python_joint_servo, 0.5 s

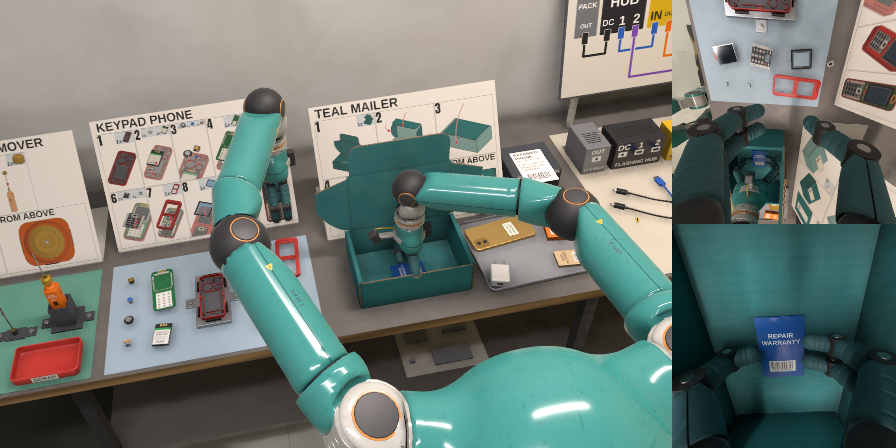R joints 114 26 -78 65 91 -86 64, 572 39 5, 0 1 -100, 100 -2 0, 41, tips 0 -32 130, 12 26 131, -12 26 131. L joints 131 58 -94 51 -70 97 20, 647 285 187, -1 0 -100, 100 -2 -1, 42, tips 0 30 145, 12 -29 146, -12 -29 146. Torso joints 382. Base. Camera -371 311 1096, 72 -9 -69, -19 -98 -6
right.servo_j([1.994, 0.458, -1.360, 1.127, 1.589, -1.496, 1.113])
right.gripper.move(0.041)
right.move_thumb(0.000, -0.032, 0.130)
right.move_index(0.012, 0.026, 0.131)
right.move_middle(-0.012, 0.026, 0.131)
left.servo_j([2.287, 1.009, -1.645, 0.890, -1.218, 1.698, 0.342])
left.gripper.move(0.042)
left.move_thumb(0.000, 0.030, 0.145)
left.move_index(0.012, -0.029, 0.146)
left.move_middle(-0.012, -0.029, 0.146)
torso.move(0.382)
base.move(0.000, 0.000, 0.000)

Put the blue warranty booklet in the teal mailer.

right.servo_j([2.007, 0.464, -1.350, 1.133, 1.597, -1.515, 1.116])
right.gripper.move(0.052)
right.move_thumb(0.000, -0.038, 0.139)
right.move_index(0.012, 0.035, 0.135)
right.move_middle(-0.012, 0.035, 0.135)
left.servo_j([2.287, 1.010, -1.645, 0.892, -1.218, 1.699, 0.343])
left.gripper.move(0.043)
